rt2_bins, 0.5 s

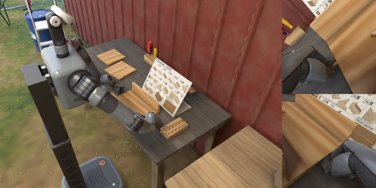R 511 -88 773, -11 22 -97, 87 49 1, 0, tips 35 62 103, 25 42 64, 6 40 64, -13 37 60. L 474 322 779, 0 6 -100, -99 -10 -1, 0, tips 35 -63 103, 25 -43 64, 6 -40 65, -13 -37 59. Base. Camera -116 -1048 2048, 38 65 -66, 86 -51 -1

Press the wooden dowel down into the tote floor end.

0 128 130 128 128 128 128 255 129 130 127 128 128 128 128 128 128 128 128 128 128 126 128 128 128 128 255 129 127 126 128 127 127 128 128 128 128 128 128 128 128 128
